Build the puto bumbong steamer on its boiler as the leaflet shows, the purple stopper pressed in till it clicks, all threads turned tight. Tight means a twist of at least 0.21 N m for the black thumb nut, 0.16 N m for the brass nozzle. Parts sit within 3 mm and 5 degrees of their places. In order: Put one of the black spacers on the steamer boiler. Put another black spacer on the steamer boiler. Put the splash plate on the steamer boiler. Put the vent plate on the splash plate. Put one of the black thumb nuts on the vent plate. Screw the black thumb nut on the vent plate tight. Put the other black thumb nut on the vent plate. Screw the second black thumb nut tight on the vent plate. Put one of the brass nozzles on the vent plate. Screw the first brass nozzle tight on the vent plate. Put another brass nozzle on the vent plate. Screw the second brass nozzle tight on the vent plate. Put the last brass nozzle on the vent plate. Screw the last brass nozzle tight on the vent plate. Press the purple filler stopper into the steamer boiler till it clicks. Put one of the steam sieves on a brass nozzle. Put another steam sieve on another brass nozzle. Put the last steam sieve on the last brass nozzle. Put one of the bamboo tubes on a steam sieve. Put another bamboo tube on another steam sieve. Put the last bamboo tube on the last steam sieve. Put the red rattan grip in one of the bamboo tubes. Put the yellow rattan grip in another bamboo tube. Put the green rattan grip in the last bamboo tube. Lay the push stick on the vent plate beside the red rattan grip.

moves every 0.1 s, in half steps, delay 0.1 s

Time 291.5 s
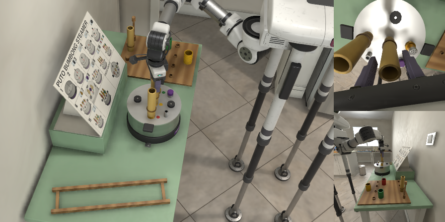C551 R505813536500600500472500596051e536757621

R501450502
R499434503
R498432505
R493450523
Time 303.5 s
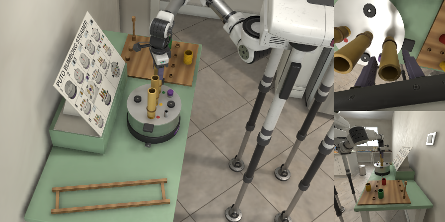C551 R508812553500600500472500596051e548760634

R501434502
R499432507500500500510
R498450525
R501472546500498500500
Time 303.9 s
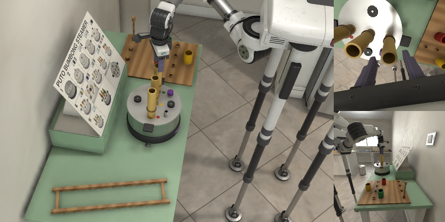C551 R507799554500600499472500596051e550755634

R504494569500496500500
R501510583500496500500
R501534588
R503556582502496499500e566520542
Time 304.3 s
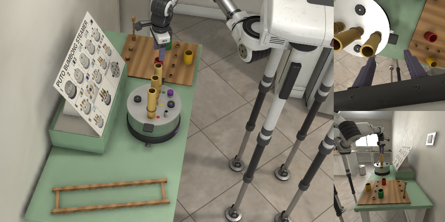C551 R508798570500600499470501595061e562760643

R503568578e565518536
R502572576500496500500e557534533
R502574574e552548531
R502574574500498500500e550550527
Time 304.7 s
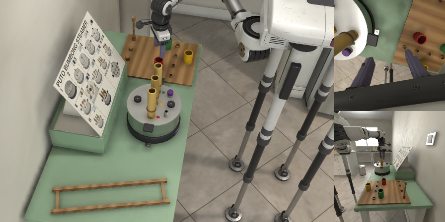C551 R509813587500600499467501594061e574767650

R502574574501498502500
R502574574501496502500
R503574573
R502572570500498500500
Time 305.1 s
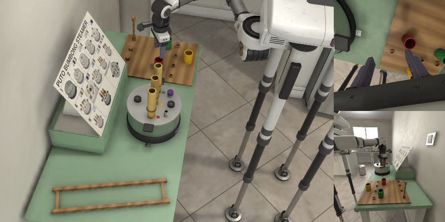C551 R509830603500600499465500594061e585777655

R502568561500498500500
R502562547
R499548527
R499532512
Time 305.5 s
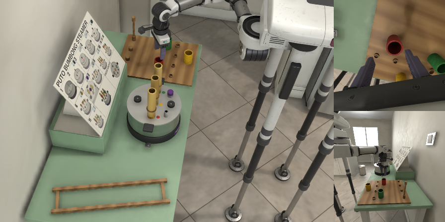C551 R510844615500600499464501593061e591784656

R499516503
hold
hold
hold
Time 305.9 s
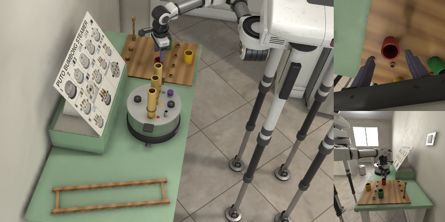C551 R509847616500600499464500593061e591785656

hold
R501518502
R499538503502498499500
R499550503
R498552501
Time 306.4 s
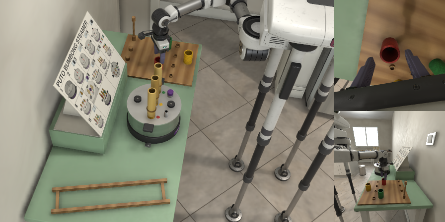C551 R509854616500600500463500593061e590788656

R500542500
R500528500
R500514500
hold
